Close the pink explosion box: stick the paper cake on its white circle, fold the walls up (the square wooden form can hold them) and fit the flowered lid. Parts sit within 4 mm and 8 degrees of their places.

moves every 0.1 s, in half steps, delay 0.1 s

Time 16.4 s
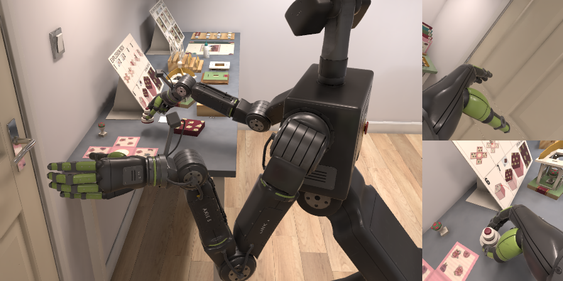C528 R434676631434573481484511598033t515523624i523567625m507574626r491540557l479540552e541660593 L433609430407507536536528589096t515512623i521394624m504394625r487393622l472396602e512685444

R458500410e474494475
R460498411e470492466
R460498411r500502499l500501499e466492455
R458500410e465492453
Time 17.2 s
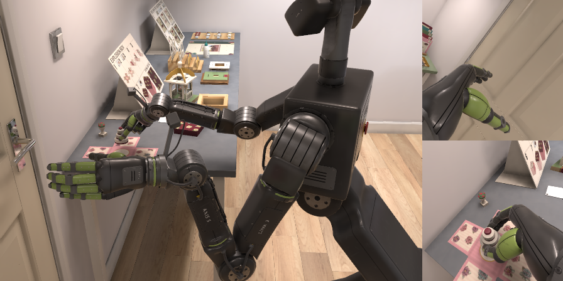C528 R416679594434573481484511598033t515523624i523567625m506573626r490543556l478542550e528658575 L433609430407507536536527589096t515512623i521394624m504394625r487393622l472396602e512685444

R501528494
R504516502
hold
hold
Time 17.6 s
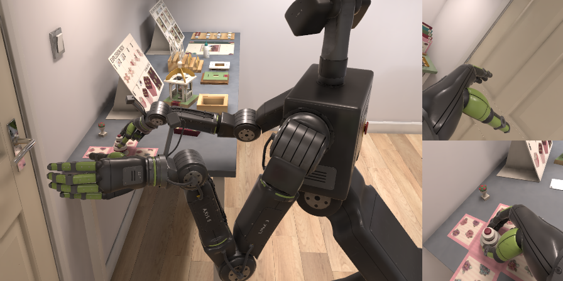C528 R416685592434573481483511598033t515523624i523567625m506573626r490543556l478542550e528659573 L433609430407507536536527589096t515512623i521394624m504394625r487393622l472396602e512685444

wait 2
R503496503
R505498504
R505498504
hold
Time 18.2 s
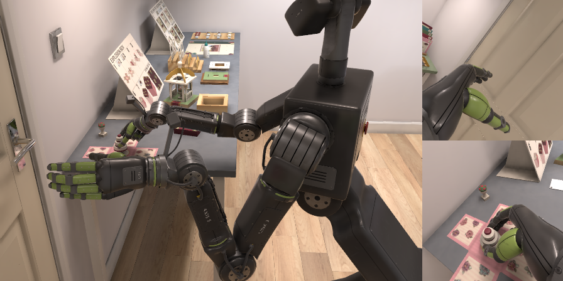C528 R416685593434573481483511598033t515523624i523567625m506573626r490543556l478542550e528659573 L433609430407507536536527589096t515512623i521394624m504394625r487393622l472396602e512685444

Rt498512497
hold
R502502501504500500500
R500510500510500498500
